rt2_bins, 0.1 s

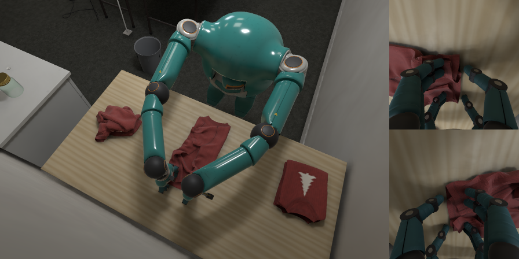R 655 -42 20, -11 7 -99, -99 -1 11, 39, tips 0 -29 146, 12 28 147, -12 26 147. L 653 55 21, -12 -8 -99, 99 -2 -12, 37, tips 0 27 146, 12 -27 147, -12 -26 147. Base. Camera 818 139 950, -41 -18 -90, -43 90 1

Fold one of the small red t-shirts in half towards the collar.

0 127 128 127 128 129 128 182 128 128 128 128 127 128 128 128 128 128 128 128 128 128 128 180 128 128 128 128 128 128 128 128 128 128 128 128
